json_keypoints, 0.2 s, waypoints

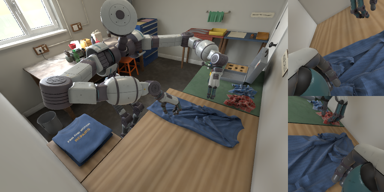R 642 -147 133, 0 1 -100, 80 60 0, 31, tips 22 34 153, 29 84 154, 6 86 154. L 800 162 135, 0 1 -100, -32 95 0, 31, tips 22 -32 154, 30 -83 155, 6 -84 155. Base. Camera 928 -726 797, -51 59 -63, 79 60 -8
{"right": {"points": [641.6, -148.0, 252.6, 621.5, -162.7, 132.5, 662.2, -132.1, 132.7], "thumb": [21.7, 33.6, 152.8], "index": [29.4, 83.9, 154.4], "middle": [5.8, 86.1, 154.1]}, "left": {"points": [799.7, 161.0, 255.0, 792.0, 185.9, 135.1, 808.5, 137.5, 134.9], "thumb": [21.6, -32.2, 153.5], "index": [29.6, -83.4, 154.6], "middle": [5.9, -84.1, 154.6]}, "base": [0.0, 0.0, 0.000]}

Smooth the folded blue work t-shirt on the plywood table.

{"right": {"points": [620.3, -138.0, 249.6, 603.2, -152.9, 129.5, 637.8, -121.8, 129.7], "thumb": [21.7, 37.6, 151.8], "index": [29.4, 79.9, 153.4], "middle": [5.8, 84.1, 153.2]}, "left": {"points": [763.3, 159.7, 256.0, 754.7, 184.1, 136.2, 770.1, 136.4, 135.8], "thumb": [21.6, -33.2, 153.5], "index": [29.6, -83.0, 154.6], "middle": [5.9, -83.3, 154.6]}, "base": [0.0, 0.1, 0.000]}
